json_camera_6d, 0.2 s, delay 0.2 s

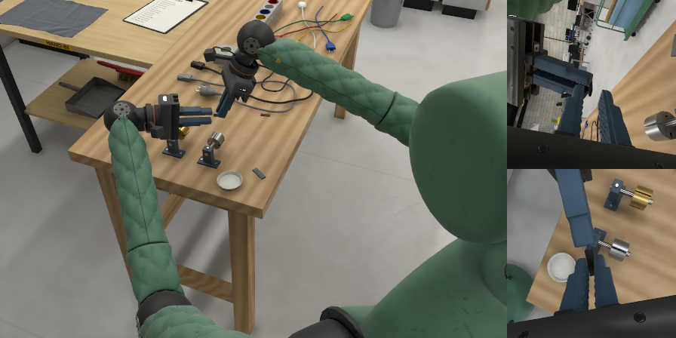R -80 -148 1259, -41 71 57, -22 -68 70, 8. L -118 -134 1259, 96 -6 26, -13 73 67, 18. Camera 951, 0 -71 -70
{"right": {"position": [-0.080, -0.148, 1.259], "rotation": [-0.883, -0.160, -0.442, -0.224, -0.682, 0.696], "gripper": 0.008}, "left": {"position": [-0.118, -0.134, 1.259], "rotation": [0.229, 0.678, -0.698, -0.134, 0.732, 0.668], "gripper": 0.018}}

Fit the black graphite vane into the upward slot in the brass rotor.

{"right": {"position": [-0.080, -0.148, 1.259], "rotation": [-0.883, -0.161, -0.442, -0.224, -0.682, 0.696], "gripper": 0.005}, "left": {"position": [-0.109, -0.137, 1.261], "rotation": [0.229, 0.678, -0.698, -0.134, 0.732, 0.668], "gripper": 0.018}}
